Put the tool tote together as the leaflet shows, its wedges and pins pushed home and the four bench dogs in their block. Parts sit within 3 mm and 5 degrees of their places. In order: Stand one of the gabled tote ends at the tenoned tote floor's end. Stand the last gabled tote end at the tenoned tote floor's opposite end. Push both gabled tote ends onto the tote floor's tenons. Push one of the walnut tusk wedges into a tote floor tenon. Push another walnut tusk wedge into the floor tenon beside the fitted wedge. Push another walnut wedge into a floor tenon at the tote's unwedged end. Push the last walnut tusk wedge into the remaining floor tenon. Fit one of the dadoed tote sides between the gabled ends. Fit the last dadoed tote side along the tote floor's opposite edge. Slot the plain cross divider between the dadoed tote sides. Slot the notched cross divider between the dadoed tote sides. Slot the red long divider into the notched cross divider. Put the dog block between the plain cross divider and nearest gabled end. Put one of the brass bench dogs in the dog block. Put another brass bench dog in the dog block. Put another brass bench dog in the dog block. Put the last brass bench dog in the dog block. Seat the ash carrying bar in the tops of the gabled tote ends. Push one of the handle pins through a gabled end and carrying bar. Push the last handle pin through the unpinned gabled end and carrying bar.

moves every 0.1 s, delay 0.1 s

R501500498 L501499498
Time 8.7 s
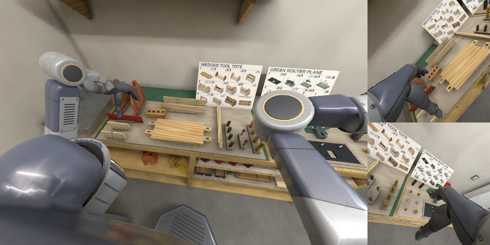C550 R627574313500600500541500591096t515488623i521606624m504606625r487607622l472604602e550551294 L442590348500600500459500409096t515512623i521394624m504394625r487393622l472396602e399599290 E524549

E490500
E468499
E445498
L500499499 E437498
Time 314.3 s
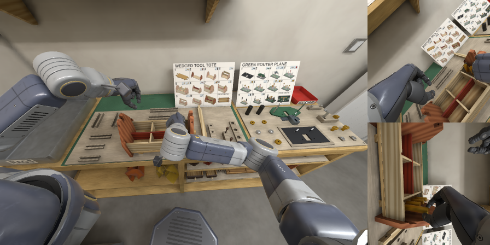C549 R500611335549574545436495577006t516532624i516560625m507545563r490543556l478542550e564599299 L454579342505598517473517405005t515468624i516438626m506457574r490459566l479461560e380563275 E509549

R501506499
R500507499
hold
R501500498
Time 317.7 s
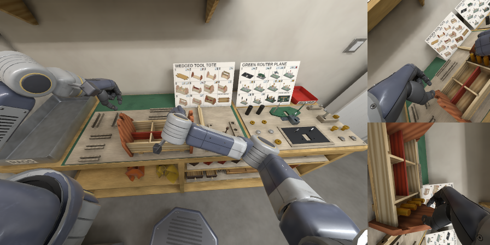C549 R500607344545581538440496580014t514526624i515567626m507544566r490541558l478540553e564597300 L433579340504599514473515405005t515468624i516438626m506457574r490459566l479461560e377570261 E509549

R502478547495509511500m500500502r500500504l501500502 L451499494e500508475
R503478546495508511500m500500502r500500503l500500502 L451499493498500501500
R504478545495507511500r500500502 L452498493498500501500e502512490
R508481539495503511500m500500502r500500502 L460499494498500501500e503514500
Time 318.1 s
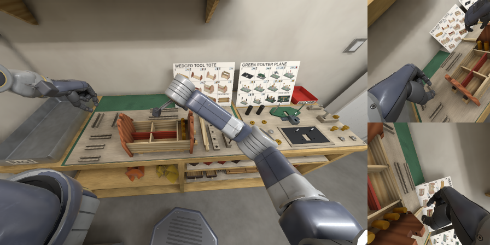C549 R500598364536590525452495587015t515526624i515567626m507544570r490541563l478540557e560590304 L411579337503599510472511404005t515468624i516438626m506457574r490459566l479461560e377575249 E509549

R515487530494497511500m500500502r500500502l501500502 L471499496498500501500e501508500
R520493518494491510500 L483499497e500500499
R523497507495487509500m499500502r500499501
R524500500495485508500m499500502l500500501
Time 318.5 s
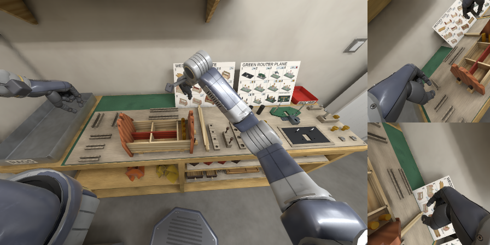C549 R505593375520596518446496584015t515526624i515567626m507544572r490541565l479539559e562585305 L400579336503600508472509404005t515468624i516438626m506457574r490459566l479461560e378578248 E509549

R523501498495485507500
R522502499495485506500m500500502 L500499499
R522502499494485506500
R522502499494485507500
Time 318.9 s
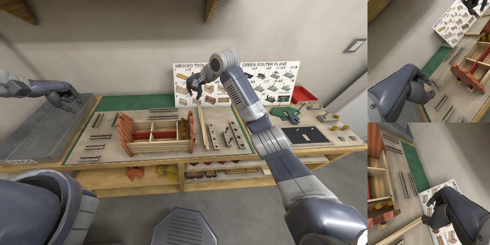C549 R514594375507599513429496570014t515526624i516567626m506543574r490540566l478539560e570588303 L399579336503600508472509404005t515468624i516438626m506457574r490459566l479461560e377578248 E509549

R522501498495485507500
R519501498495487505500
R515500499496491504500
R509499499498494503500
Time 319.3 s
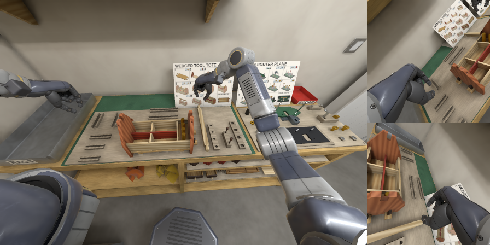C549 R522595375496600505416494554014t515526624i516567626m506543574r490540566l478539560e574588302 L399579336502600508472509404005t515468624i516438626m506457574r490459566l479461560e377578248 E509549

hold
hold
hold
hold
hold
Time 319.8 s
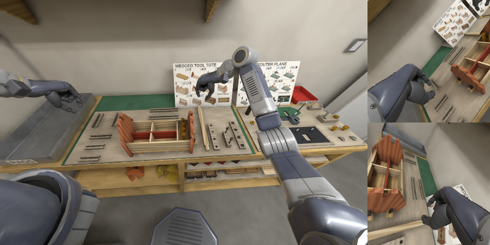C549 R523595375494600504414493551014t515526624i516567626m506543574r490540566l478539560e574587302 L399579336503600508472509404005t515468624i516438626m506457574r490459566l479461560e377578248 E509549

Rt500496501i500506501m500500504
Rt500485502i501518502m499504521
Rt500472501i504529501m498527543
Rt500468498i507530498m499552545
Rt500476497i506520497m500553528
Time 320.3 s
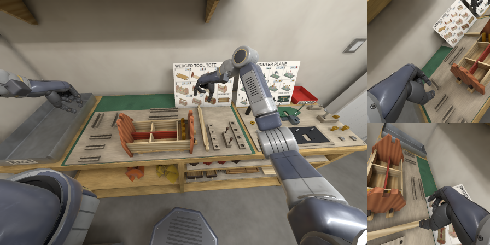C549 R523595375494600504415493551052t515506627i518591628m505556609r490540566l478539560e574587302 L399579336503600508472509404005t515468624i516438626m506457574r490459566l479461560e377578248 E509549

Rt500487497i505510497m502538508
Rm502518500
hold
R501501499t500504501i500493501m500496499
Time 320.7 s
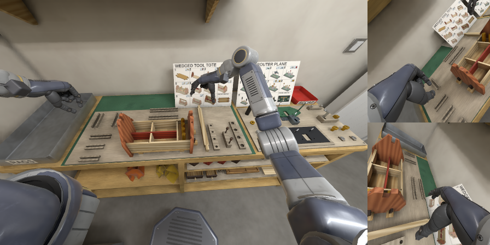C549 R523595375494600504415493551096t515488623i524606624m506605626r490540566l478539560e574587302 L399579336503600508472509404005t515468624i516438626m506457574r490459566l479461560e377578248 E509549

R503506498501495500500t500511501i500484501m500489499
R505511498502490500500t500512501i500485501m500488500
R507516498503486499500t500512500i500488500m500487500
R509521498504484499500t500511500i500488500m500487500
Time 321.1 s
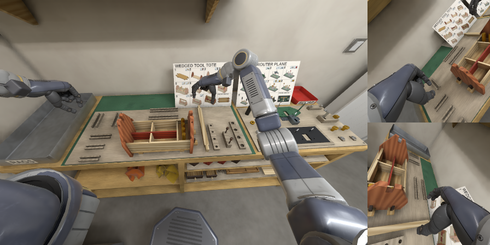C549 R525599375494600505410492542078t515499624i524590625m506594625r490540566l478539560e574588302 L399579336503600508472509404005t515468624i516438626m506457574r490459566l479461560e377578248 E509549

R509522498505483499500t500512500i500488500m500488500
R509522498505482500500t500513500i500490500m500488500
R509523498504482499500t500510500i500495500m500495500
R508526498504482499500t500503500i500497500m500495500
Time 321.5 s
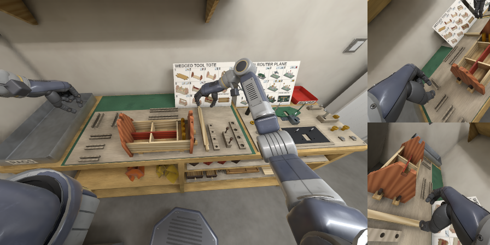C549 R528609375493599510402492516049t515514624i524577625m506579625r490540566l478539560e575590301 L399579336503600508472509404005t515468624i516438626m506457574r490459566l479461560e377578248 E509549

R506535498504484499500t500503500
R504545498503488499500t500501500i500498500m500498500
R501550498502493500500t500507499i499496499m500496499r500500498l501500498e497512495
R500547498t500501500i500499500m500499500r500500501l501500500
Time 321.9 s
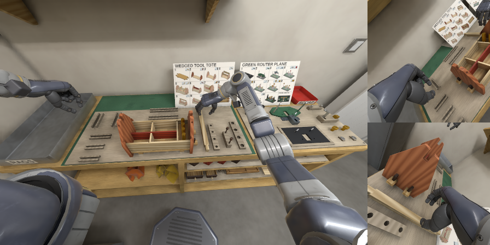C549 R530626375492599513400493495043t515517624i524575625m506576625r490540566l478539560e573593300 L399579336503600508472509404005t515468624i516438626m506457574r490459566l479461560e377578248 E509549

R500538498i500501500r500500501
R499526498l500500501
R500512499m500501500
Ri500501500
